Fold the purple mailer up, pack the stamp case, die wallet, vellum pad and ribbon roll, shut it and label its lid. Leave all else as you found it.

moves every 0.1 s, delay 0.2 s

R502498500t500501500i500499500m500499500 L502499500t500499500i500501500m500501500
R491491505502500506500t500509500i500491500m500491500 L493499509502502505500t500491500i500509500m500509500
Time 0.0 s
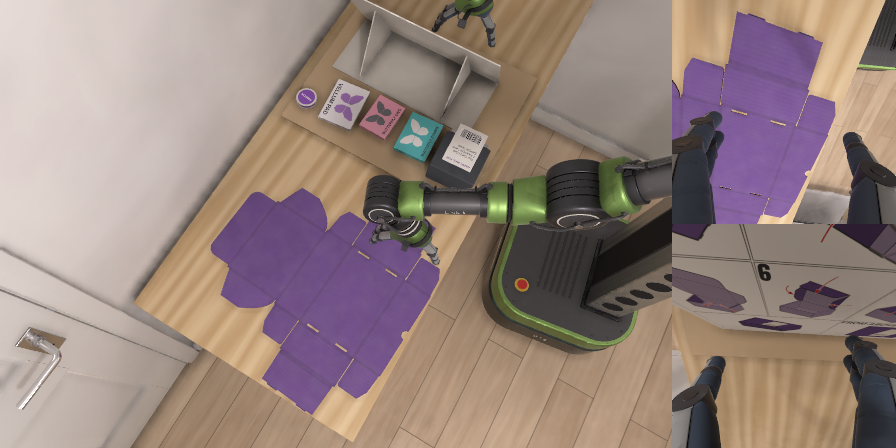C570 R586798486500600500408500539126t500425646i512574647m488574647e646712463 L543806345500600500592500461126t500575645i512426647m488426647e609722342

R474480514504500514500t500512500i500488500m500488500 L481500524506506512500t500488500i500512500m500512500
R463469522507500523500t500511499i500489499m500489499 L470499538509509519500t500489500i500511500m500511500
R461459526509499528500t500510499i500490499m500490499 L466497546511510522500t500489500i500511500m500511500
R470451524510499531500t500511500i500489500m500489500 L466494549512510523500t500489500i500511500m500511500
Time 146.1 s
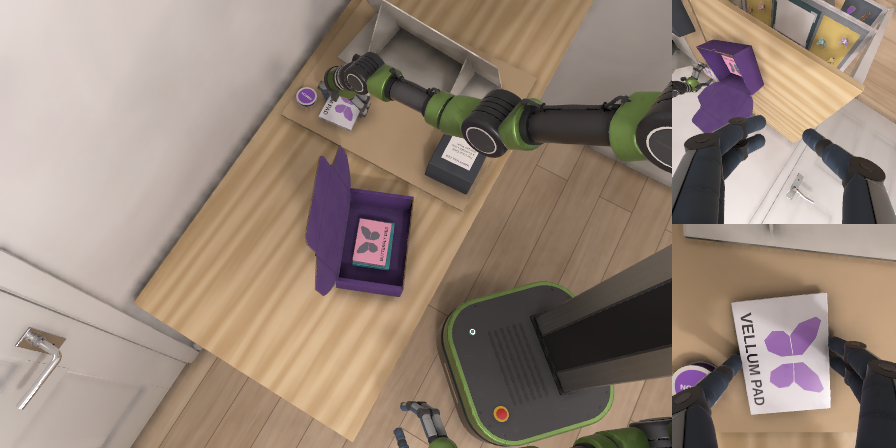C570 R510828454508599513590499456092t500447646i512555647m488558646e582739387 L537779251457566562467552421040t500529646i512472646m488472646e648761240

R501501500
R500501500
Rt500514500
R500501500
R500501500
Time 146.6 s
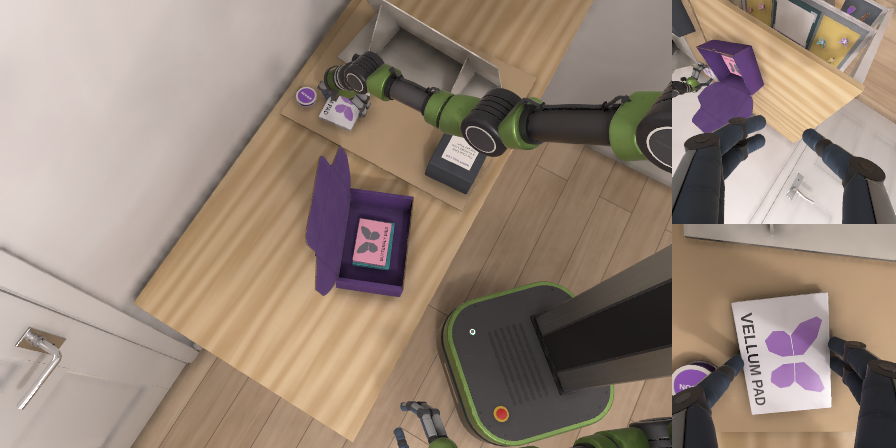C570 R510828454508599513590499456090t500448645i512555647m488556646e582739387 L537779251457566562467552421040t500529646i512472646m488472646e648761240

hold
hold
hold
hold
hold
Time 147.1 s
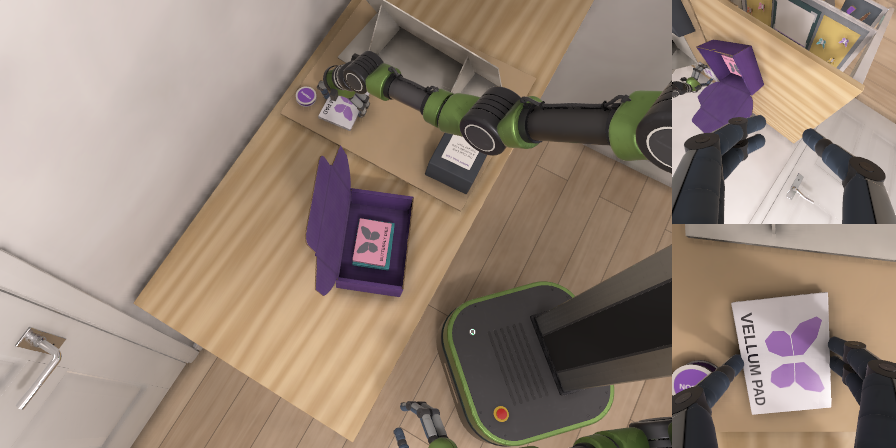C570 R509828455508599513590499456090t500448645i512555647m488555646e581738388 L537779251457566562467552421040t500529646i512472646m488472646e648761240

R501501499
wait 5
R501492499
R502482499
R501472500
R504468497500499501500
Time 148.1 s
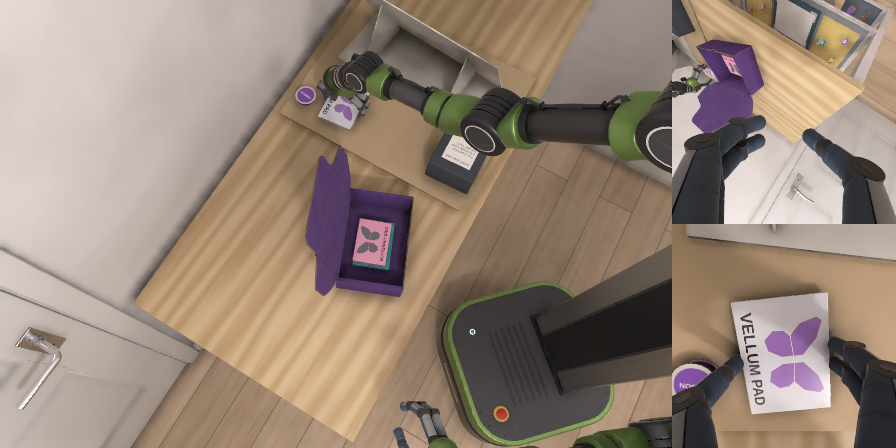C570 R509827454508599513590499456090t500448645i512554647m488555647e582739388 L537779251457566562467552421040t500529646i512472646m488472646e648761240

R518464487498493499500
R533461475496487497500t500516500m500489500
R539458462494481497500
R538456453494478498500
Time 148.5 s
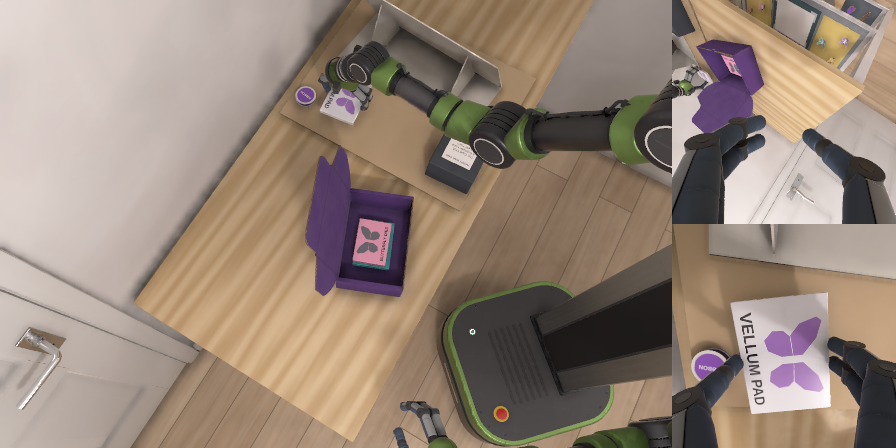C570 R512817452507599513591498460090t500448645i512554647m488555647e587744383 L537779251457566562467552421040t500529646i512472646m488472646e648761240

R533457447494476500500
R529458443494475501500
R526460440494473502500
R524461439495472502500
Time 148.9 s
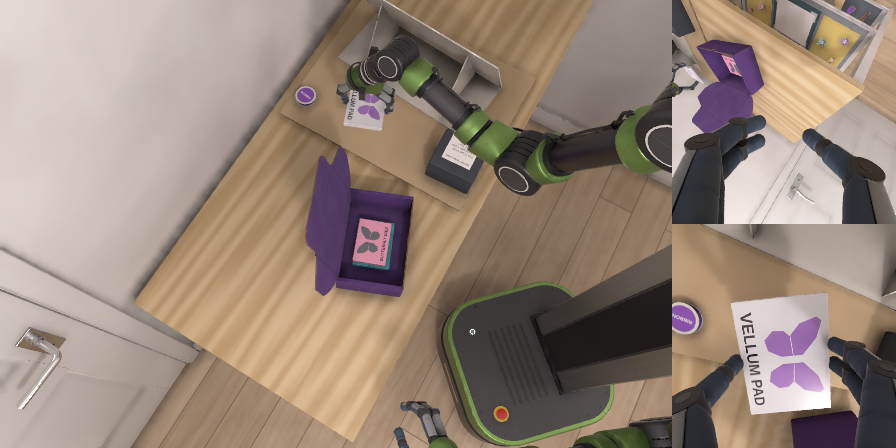C570 R524802437506599508599495484090t500448645i512554647m488555646e601754373 L537779251457566562467552421040t500529646i512472646m488472646e648761240

R523463437496471502500
R522464436496470502500
R521467434497469502500
R521470433498467503500
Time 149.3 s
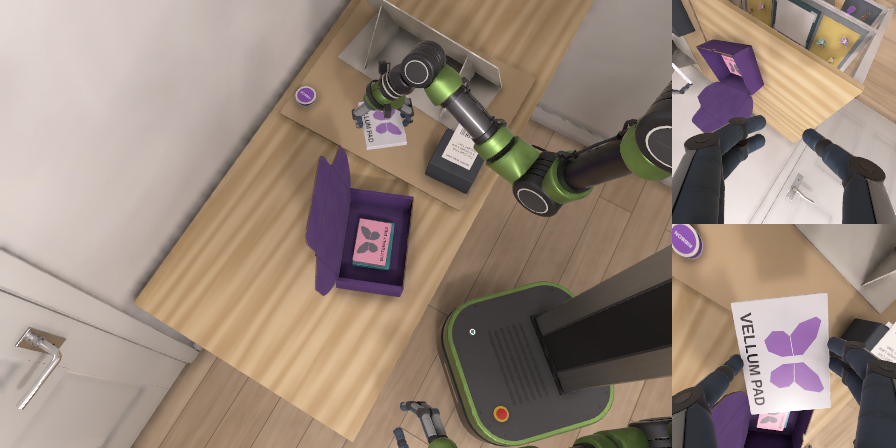C570 R532790416501600505599498517090t500448645i512554647m488555646e610759363 L537779251457566562467552421040t500529646i512472646m488472646e648761240

R519474432498464503500
R517479431499462504500
R511488433499461504500
R505499435500460504500
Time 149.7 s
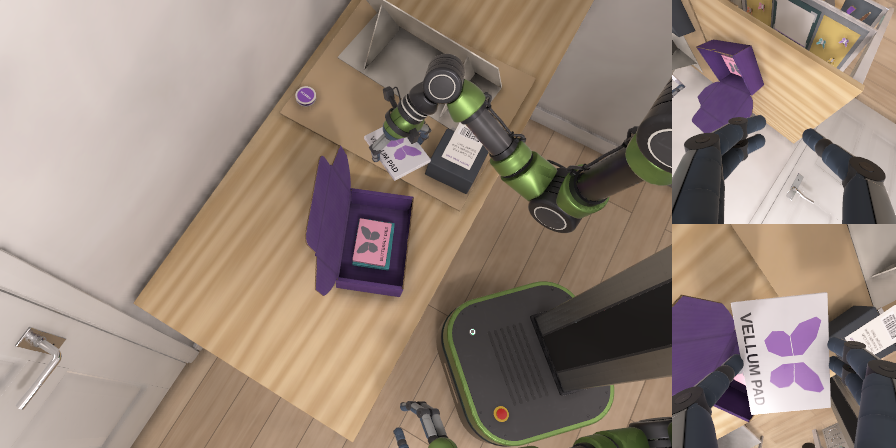C570 R539780394496600503585502553090t500448645i512554647m488555646e618761355 L537779251457566562467552421040t500529646i512472646m488472646e648761240

R495514439500461505500
R485528443500463505500
R477542450501468504500
R472552458502473504500
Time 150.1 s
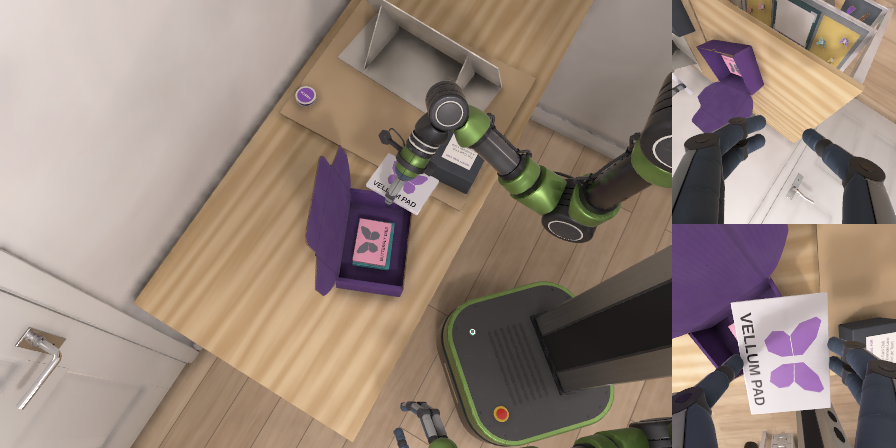C570 R540780372490599501552504585090t500448645i512554647m488555646e624762350 L537779251457566562467552421040t500529646i512472646m488472646e648761240

R472559467504477503500
R474560475505482503500
R483543484504488502500
R492523492
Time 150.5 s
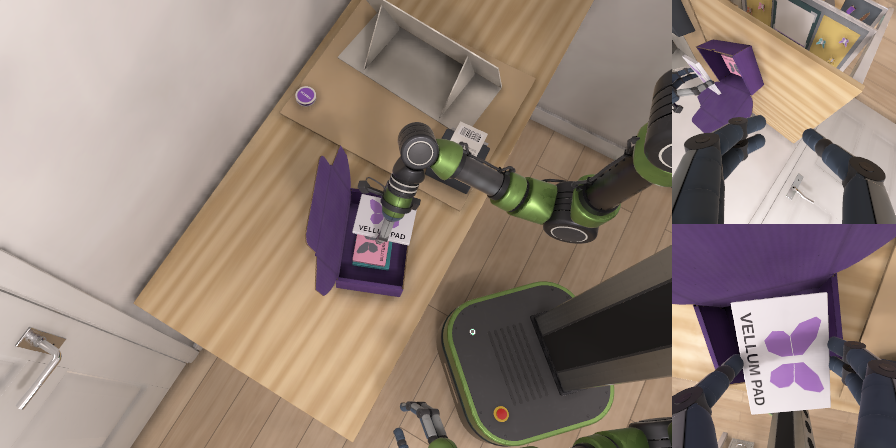C570 R530798358486599501522502597090t500448645i512554647m488555646e623762349 L537779251457566562467552421040t500529646i512472646m488472646e648761240

hold
hold
hold
hold
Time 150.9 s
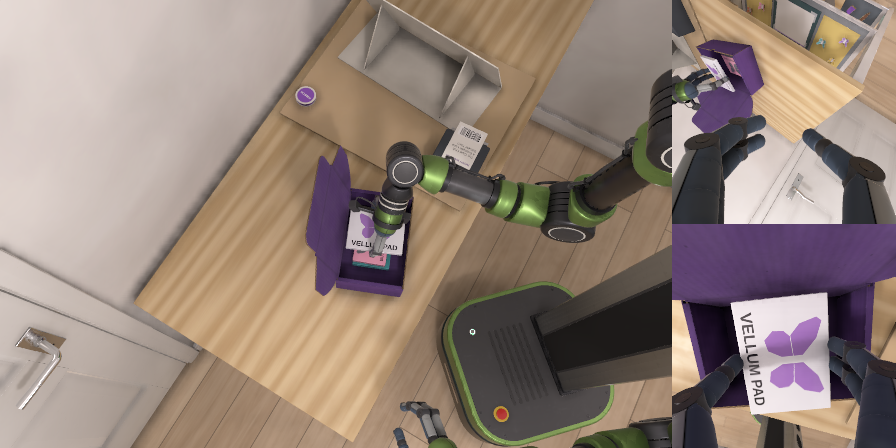C570 R527807355485599502515500599090t500448645i512554647m488555646e621761349 L537779251457566562467552421040t500529646i512472646m488472646e648761240

hold
R500499500
R500499501
hold
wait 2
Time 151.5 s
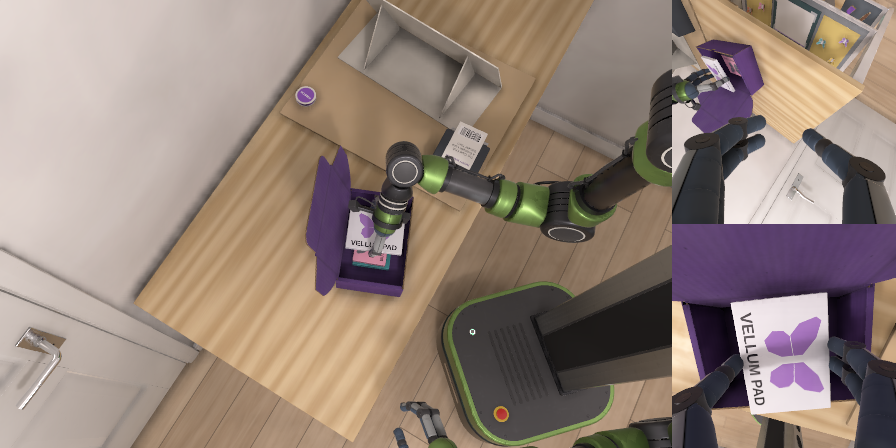C570 R527807355485599502515500599090t500448645i512554647m488555646e621761349 L537779251457566562467552421040t500529646i512472646m488472646e648761240

R501514499
R501528499
R501536499
R501534499
R501528499500501501500
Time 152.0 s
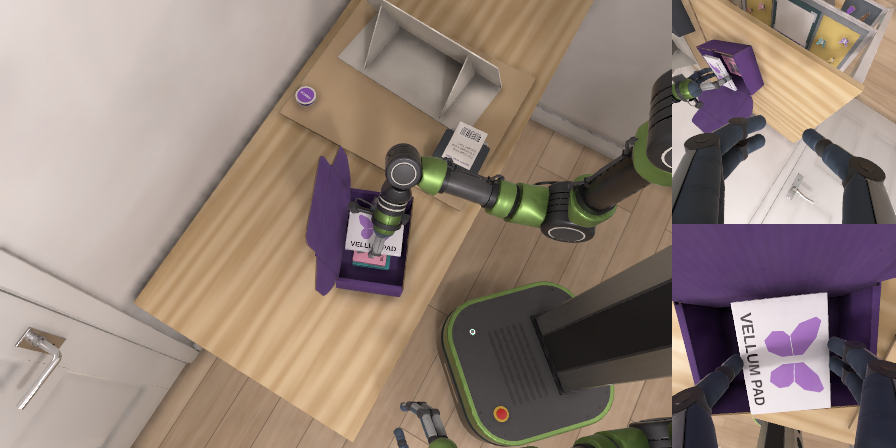C570 R527811355485599502515500599090t500448645i512554647m488555646e621761349 L537779251457566562467552421040t500529646i512472646m488472646e648761240

R502521500
R502512500
R502505500500500500500
hold
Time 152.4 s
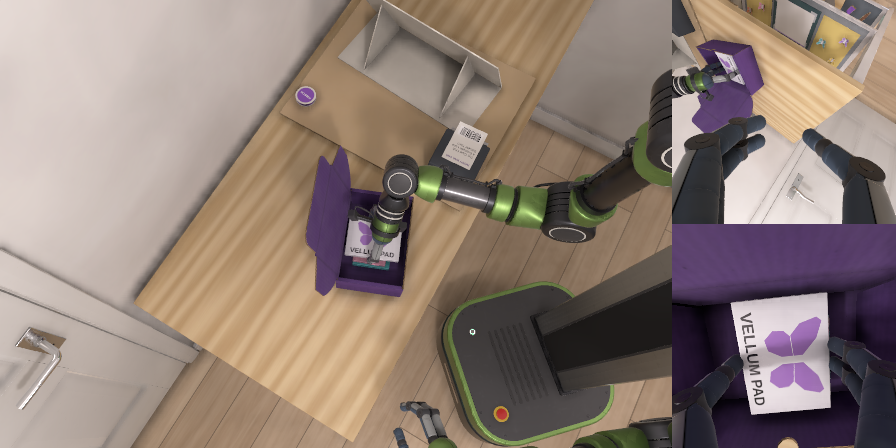C570 R527821355484599502516500599090t500448645i512554647m488555646e622761349 L537779251457566562467552421040t500529646i512472646m488472646e648761240

hold
hold
Rt500512501i500488501m500492501
Rt500504500i500496500m500497500
Rt500499500i500501500m500501500
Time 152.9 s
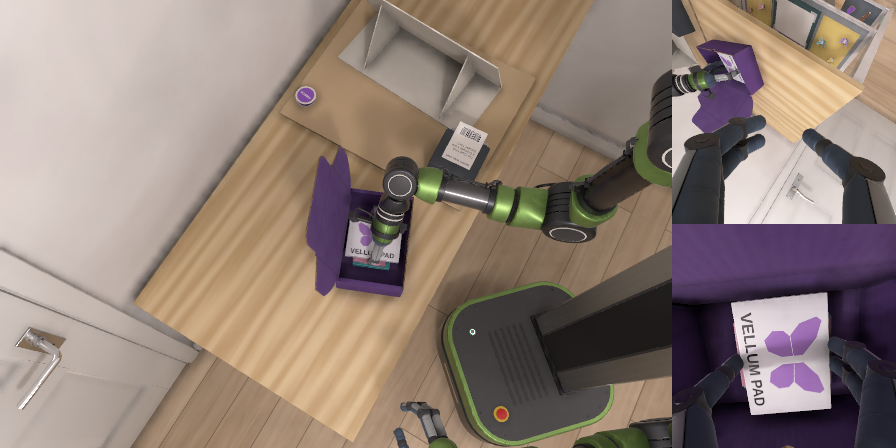C570 R527823355485599503516500599090t500447646i512554647m488555646e622761349 L537779251457566562467552421040t500529646i512472646m488472646e648761240

Rt500498500i500502500m500502500
Rt500497500i500503500m500503500
Rt500496500i500504500m500504500
Rt500492500i500506500m500507500
Ri500504500m500505500
Rt500496500m500502500
hold
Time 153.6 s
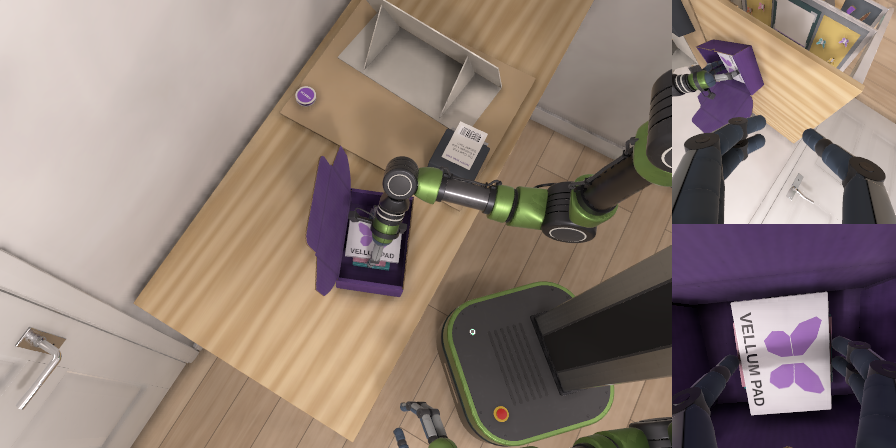C570 R527823355485599502516500599104t500440646i512561647m488562646e622761349 L537779251457566562467552421040t500529646i512472646m488472646e648761240

Rm500499501
hold
Rm500499500
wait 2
R500483500t500508500i500492500m500492500
R500466500t500512500i500488500m500488500
R501453500t500505500i500499500m500499500
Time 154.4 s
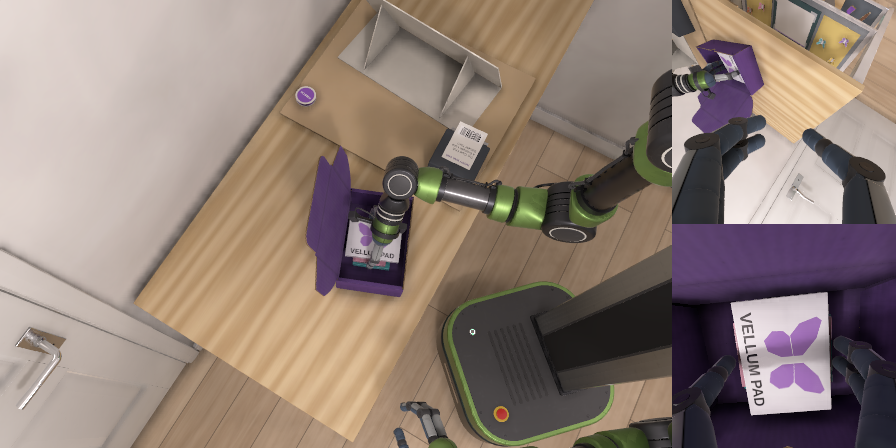C570 R527823355485599502516500599106t500438646i512561647m488561646e622761349 L537779251457566562467552421040t500529646i512472646m488472646e648761240

R502449502500501500500t500505500i500497500m500496500
R503445512498504500500i500497500m500496500
R504442524495509500500t500504500
R507440535494512501500t500501500i500499500m500499500
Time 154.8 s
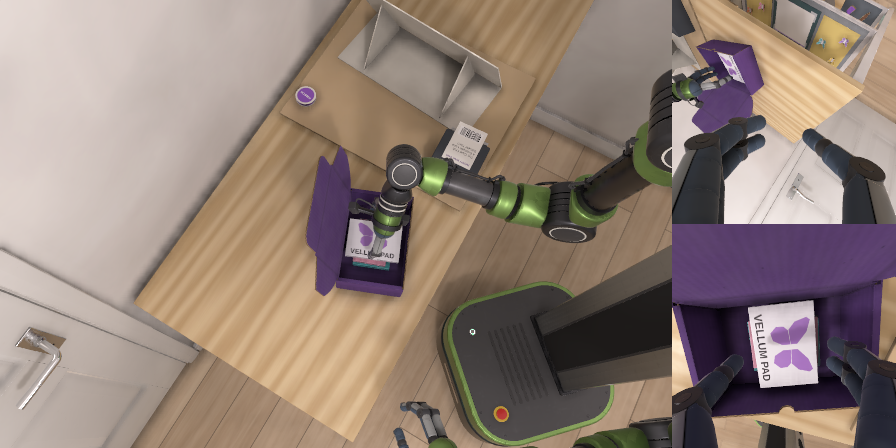C570 R527808356484599502516500599089t500447646i512554647m488553647e622761349 L537779251457566562467552421040t500529646i512472646m488472646e648761240

R511441540494514501500t500508500i500495500m500494500
R516443543496515502500t500501500i500498500m500499500
R518446545497517502500t500506500i500495500m500495500
R519450548498520502500t500497500i500500499m500501500
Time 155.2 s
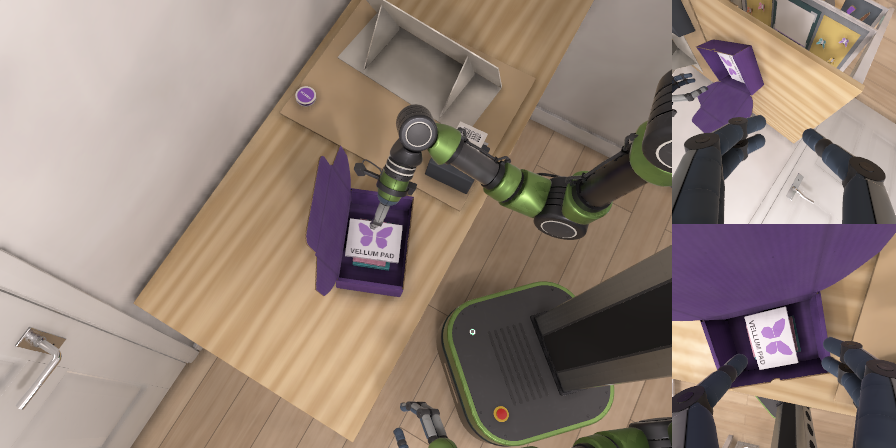C570 R529787367483599498530507595079t500452646i512549647m488548646e619761351 L537779251457566562467552421040t500529646i512472646m488472646e648761240

R517456552499524502500i500501500
R508466558500528502500
R497476562501531503500i500501500
R483489563501532504500m500501500
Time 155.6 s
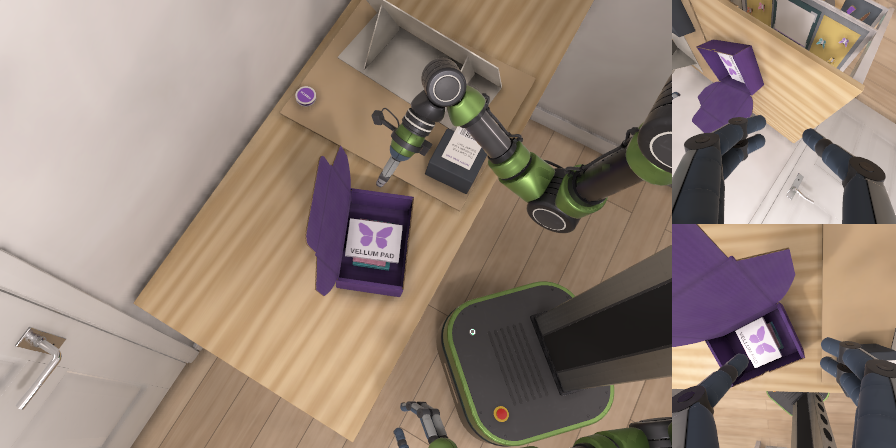C570 R535771384480598500552511585080t500451646i512549646m488548647e617761355 L537779251457566562467552421040t500529646i512472646m488472646e648761240

R473499562501531504500
R464507559502529504500
R458512555503526504500
R453514551503524504500
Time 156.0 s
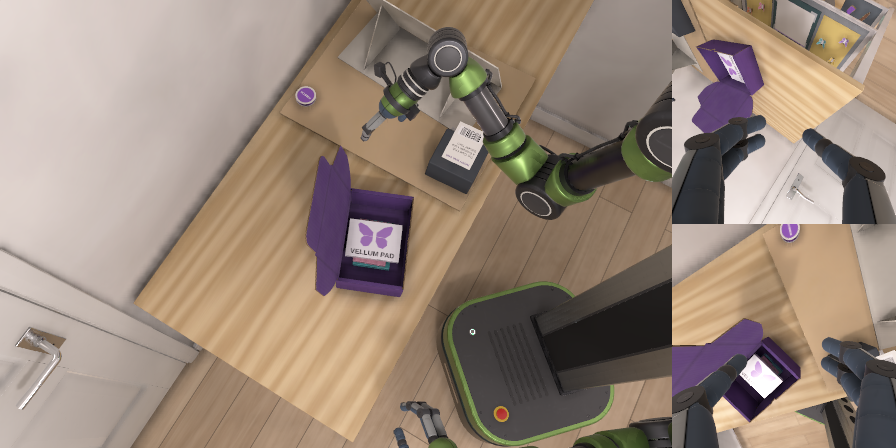C570 R528767406478597508579513560081t500450646i512549646m488548647e612759362 L537779251457566562467552421040t500529646i512472646m488472646e648761240

R450515547503522504500
R447515544504520504500
R444514541504518504500
R441512538505517504500
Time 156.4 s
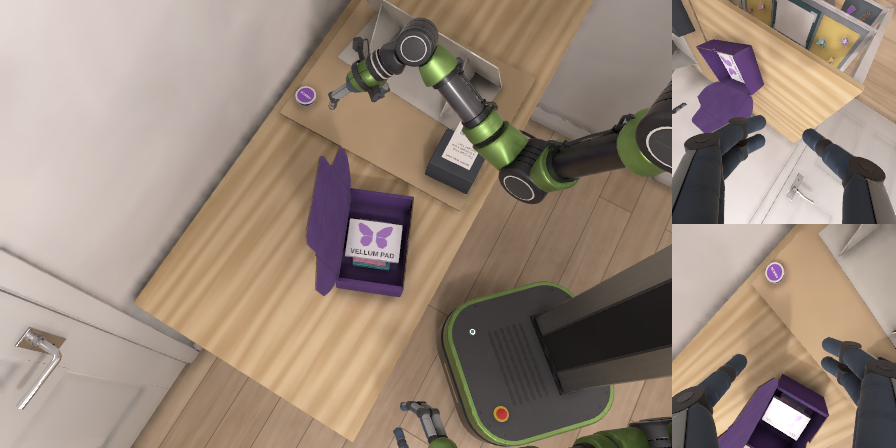C570 R512772424477596516592516536081t500450646i512549646m488549647e603756369 L537779251457566562467552421040t500529646i512472646m488472646e648761240

R439509534505516505500
R436505529505515506500
R438501523504513506500
R455499514503508505500
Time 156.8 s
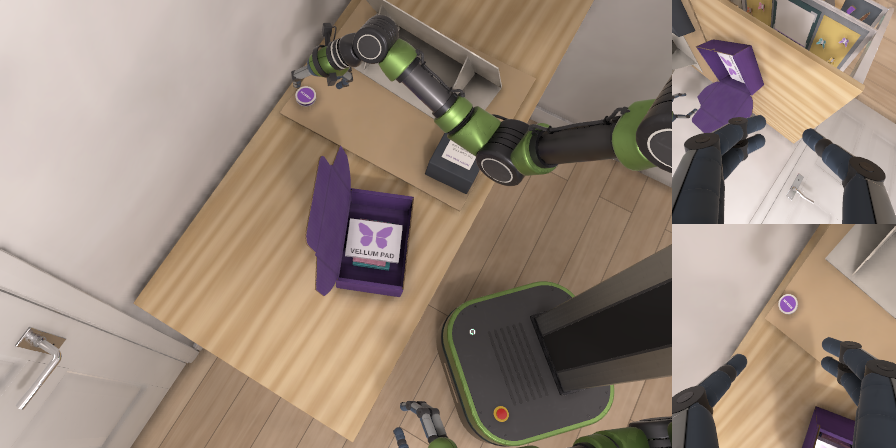C570 R492776437478594524597518518081t500450646i512549646m488549647e591749376 L537779251457566562467552421040t500529646i512472646m488472646e648761240

R476499505502504503500
hold
hold
hold
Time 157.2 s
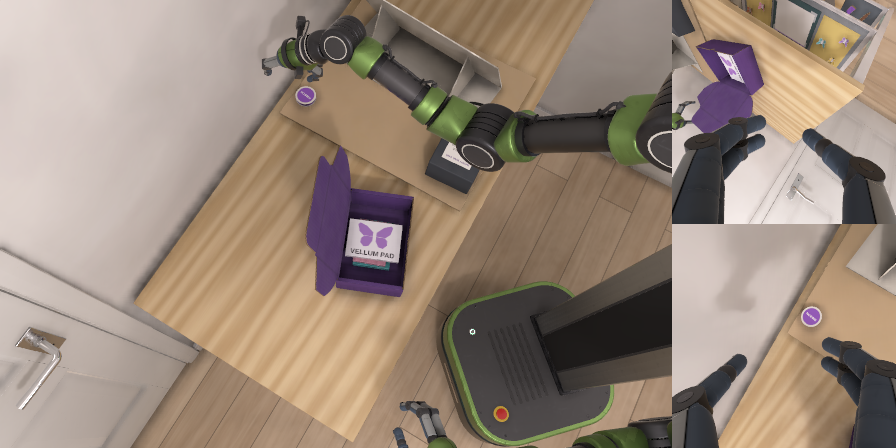C570 R477777443476593529597523508081t500450646i512549646m488549647e580741380 L537780251457566562467552421040t500529646i512472646m488472646e648761240

R501499499
hold
hold
R501502499e499503500 L501503499e499503500
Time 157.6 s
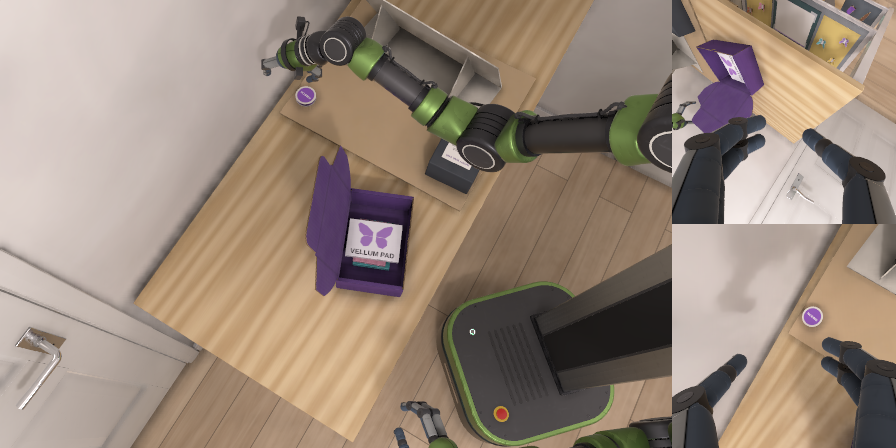C570 R477777442476592529597523509081t500450646i512549646m488549647e580741380 L537779251457566562467552421040t500529646i512472646m488472646e648761240

R502507499e499508500 L501508499e499509500
R502515499e499516500 L502515499e499516500
R501521499e499522500 L501522499e499522500
R501528499e499525500 L501529499e500526500
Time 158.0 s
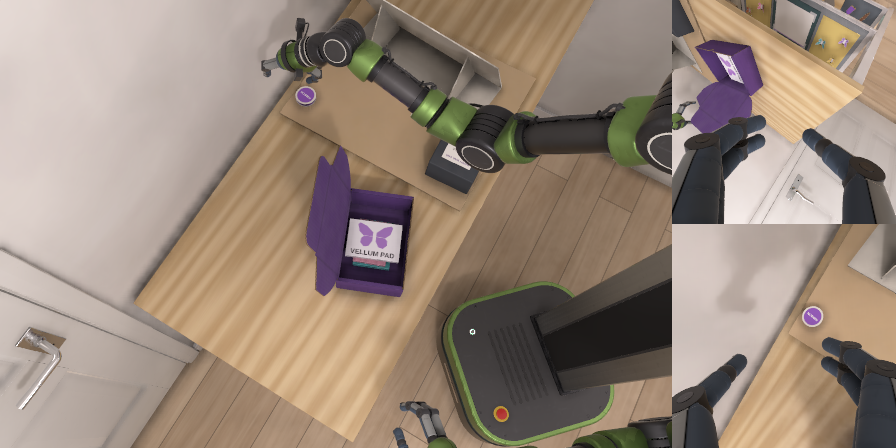C570 R477778442476592529597523509081t500450646i512549646m488549647e580742380 L537781251457566562467552421040t500529646i512472646m488472646e648762240

R501530499e500526500 L501531500e500527500
R501529499e500526500 L501530500e500526500
R501526499e499526500 L502527500e500526500
R502525499e499526500 L502526499e499526500
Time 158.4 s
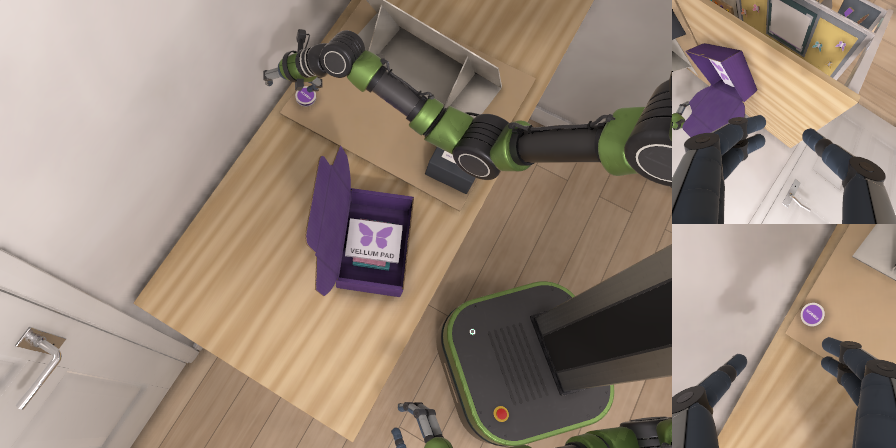C570 R477788442476592530597523509081t500450646i512549646m488549647e580750380 L537791251457566562467552421040t500529646i512472646m488472646e648770240

R502525499e499526500 L501526499e499526500
R501525499e499525500 L501526499e499526500
R501524500e499525500 L501524499e498526500
R501524500e499525500 L501524499e498526500
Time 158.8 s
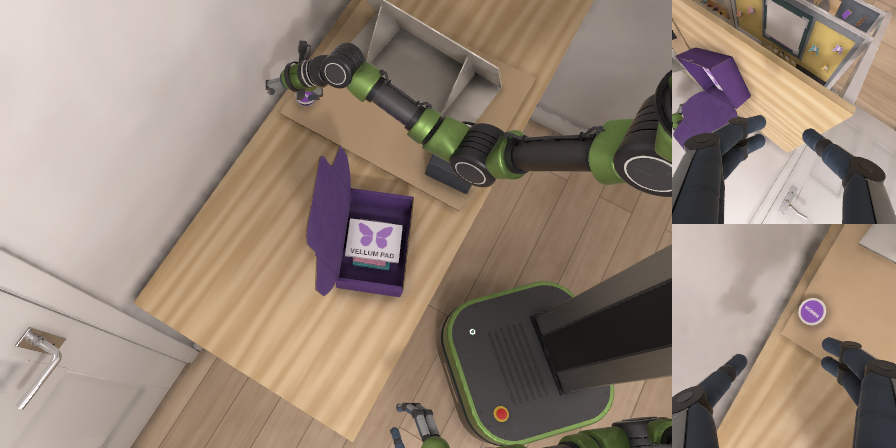C570 R477797442476592530597523509081t500450646i512549646m488549647e580759380 L537800251457566562467552421040t500529646i512472646m488472646e649779240

R501525500e499526500 L501525499e499526500
R501524499e499526500 L501525499e499526500
R501525499e499526500 L501526500e499526500
R501524499e499526500 L501526500e499526500
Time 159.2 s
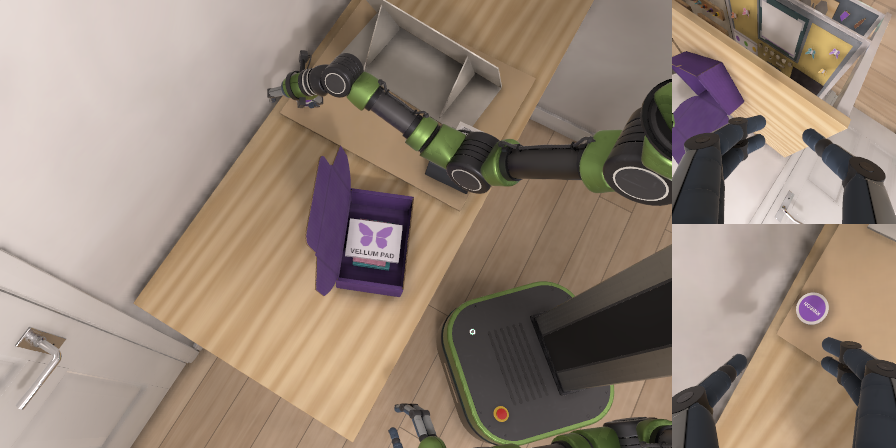C570 R477806443476592530597523509081t500450646i512549646m488549647e580768380 L537809251457566562467552421040t500529646i512472646m488472646e648788240

R501525499e499526500 L501526500e499526500
R501522499e499526500 L501523499e498526500
R501516499e499524500 L501517499e497525500
R501509500 L501510499e497517500
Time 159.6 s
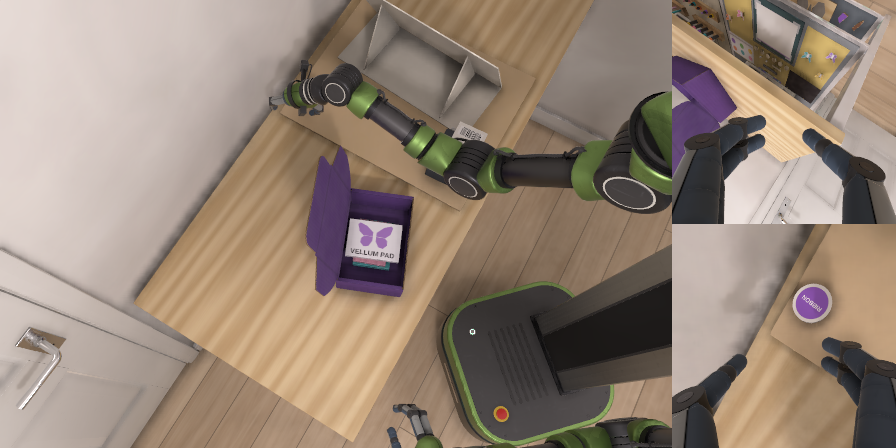C570 R477815442476592530597523509081t500450646i512549646m488549647e580777380 L537818251457566562467552421040t500529646i512472646m488472646e649797240

hold
hold
R502499499
hold
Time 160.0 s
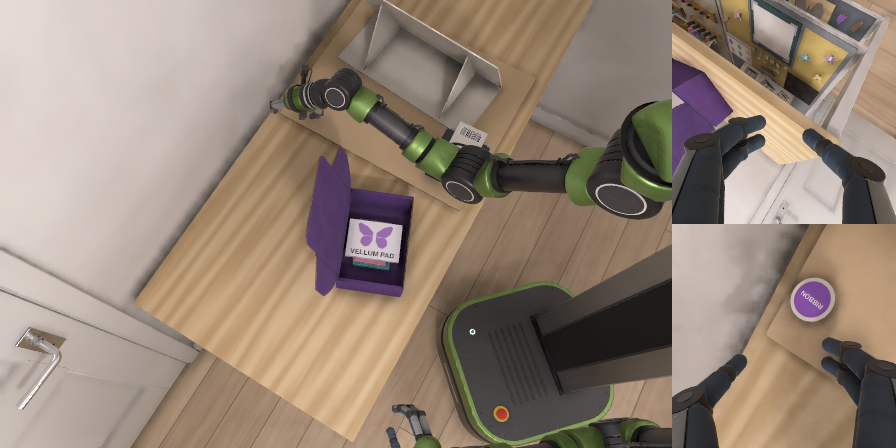C570 R477819442475592529597523509081t500450646i512549646m488549647e579784380 L537822251457566562467552421040t500529646i512472646m488472646e648804240

hold
hold
R512492509496501494500
R522485520492503489500
R524483533489505485500
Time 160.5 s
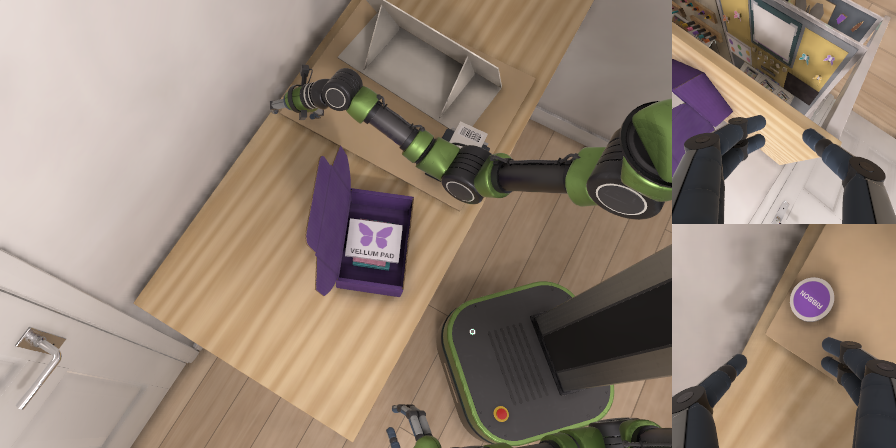C570 R477819442476593529597523509081t500450646i512549646m488549647e580784380 L537822251457566562467552421040t500529646i512472646m488472646e648804240

R518488541489505483500
R507495542491504486500
R500501539495503490500
R498503526
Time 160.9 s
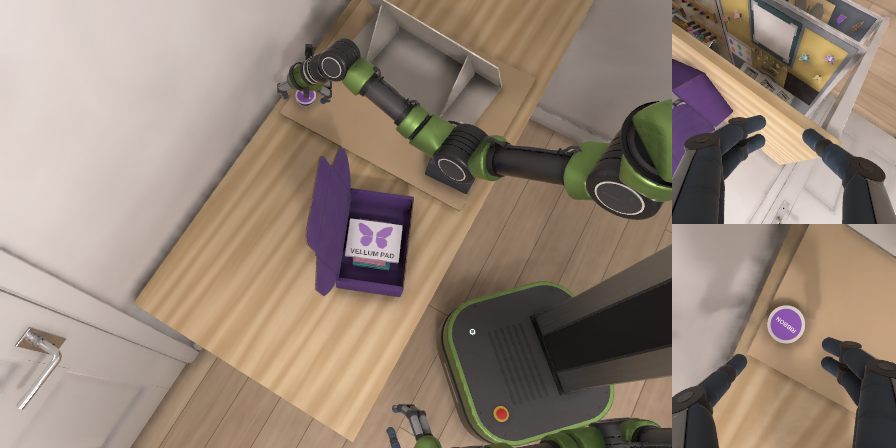C570 R484815454493598519600506502081t500450646i512549646m488549647e575775389 L537822251457566562467552421040t500529646i512472646m488472646e648804240

R499501512499501498500
hold
hold
hold
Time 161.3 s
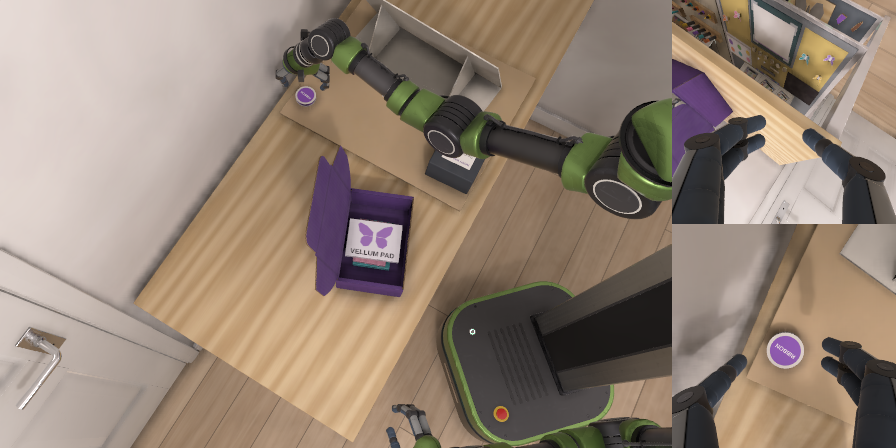C570 R483816462501599515600499500081t500450646i512549646m488549647e568762398 L537822251457566562467552421040t500529646i512472646m488472646e648804240

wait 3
R502498499
hold
R502498499
hold
hold
R500509495
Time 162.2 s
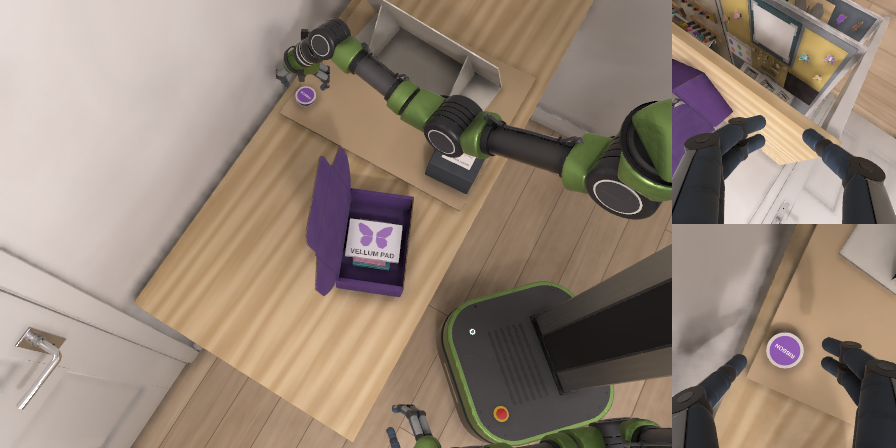C570 R484816462500599515600500500081t500450646i512549646m488549647e568761398 L537822251457566562467552421040t500529646i512472646m488472646e648804240

R499520492
R499525492
R499524494
R500521497
R501518498
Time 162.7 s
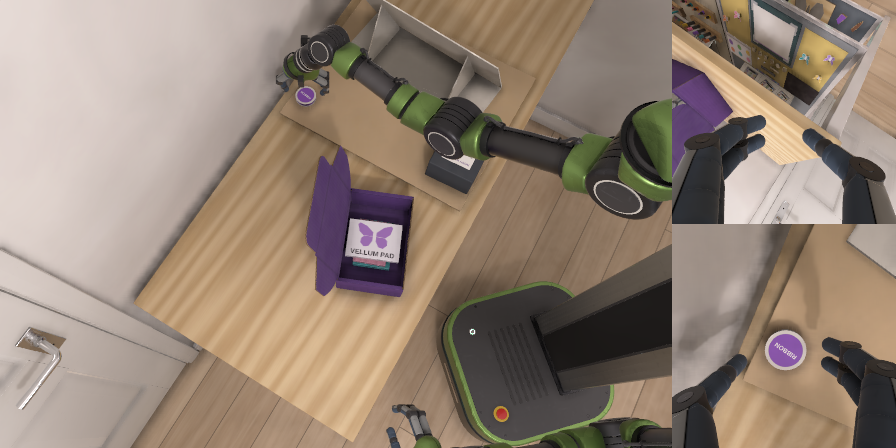C570 R483821460501599515600499500081t500450646i512549646m488549647e568762397 L537822251457566562467552421040t500529646i512472646m488472646e648804240

R501511499
hold
hold
hold
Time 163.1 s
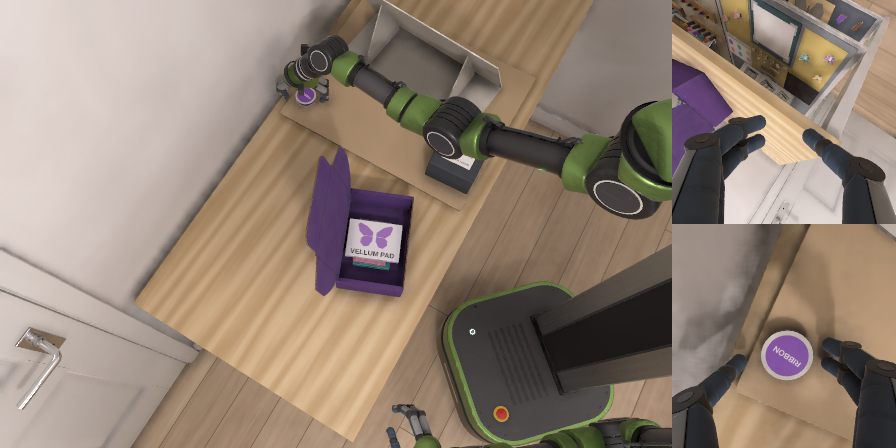C570 R483828460501599515600500500082t500450646i512549646m488549646e567761397 L537822251457566562467552421040t500529646i512472646m488472646e648804240

hold
Rt500508500i500491500m500491500
Rt500512500i500488500m500487500
Rt500512500i500488501
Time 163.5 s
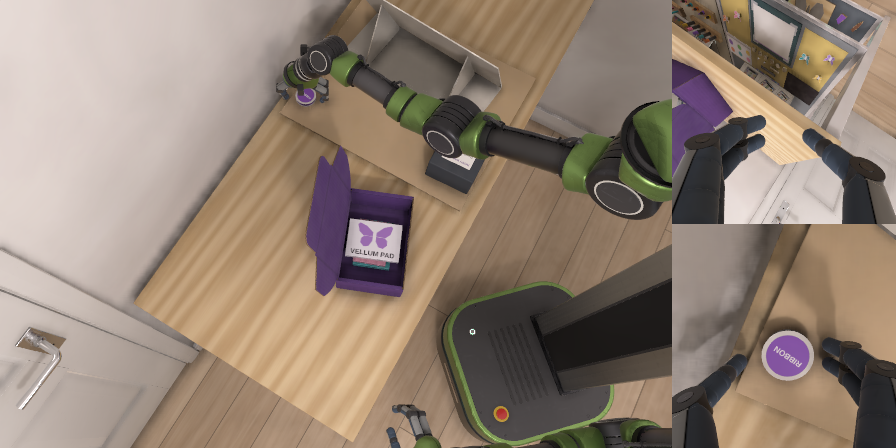C570 R483828460501599515600499500082t500450646i512549646m488549646e567761397 L537822251457566562467552421040t500529646i512472646m488472646e648804240

Rt500512500i500488500m500487501
Rt500506500i500490500m500487501
Rt500505500i500495500m500488501
Rt500504499i500498499m500499500
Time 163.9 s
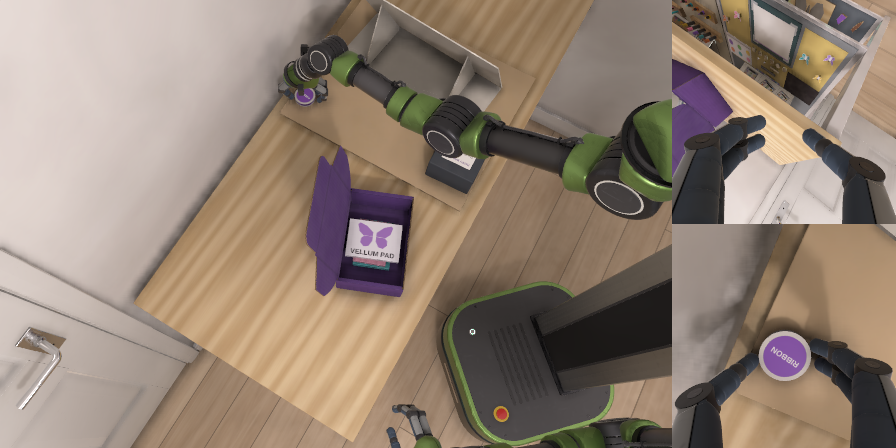C570 R483828460501599515600499500055t500465646i512534647m488540646e567761397 L537822251457566562467552421040t500529646i512472646m488472646e648804240

Rt500510497i500493498m500498499
Rt500515496i500487497m500494499
Rt500514496i500485497m500492499
Rt500514497i500483497m500490499
